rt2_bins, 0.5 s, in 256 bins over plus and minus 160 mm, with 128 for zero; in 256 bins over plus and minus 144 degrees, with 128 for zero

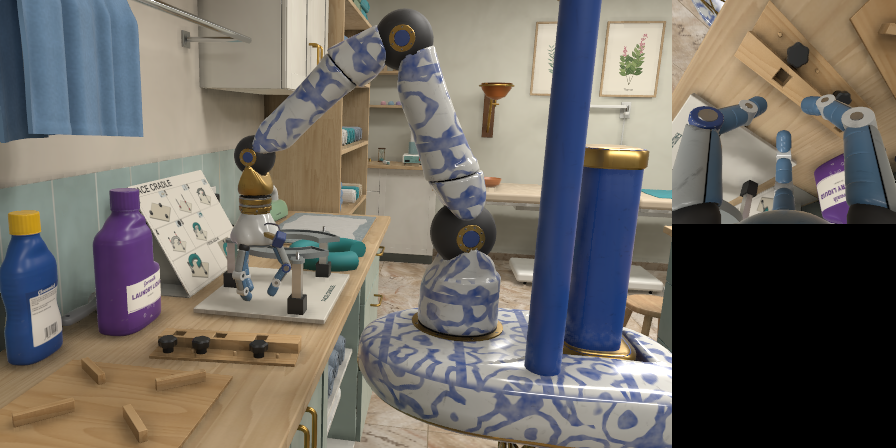R 435 3 119, 0 -1 -100, 96 26 0, 41, tips 0 -28 147, 25 14 147, -25 14 147. Base. Camera 121 964 452, 16 -97 -20, -98 -17 2

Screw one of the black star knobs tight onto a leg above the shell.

0 115 163 101 128 128 147 181 128 128 128 128 128 128 128 128 128 128 128 128
